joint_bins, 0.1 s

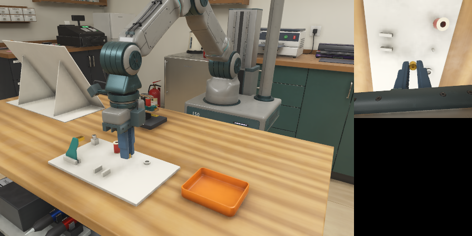R joints 2 47 6 73 -5 60 -96, 685 17 50, 0 0 -100, -98 -19 0, 13. Torso joints 452. Base. Camera 1090 413 353, -79 -50 -36, -54 84 1

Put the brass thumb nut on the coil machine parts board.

128 129 128 128 128 127 129 0 128 128 128 128
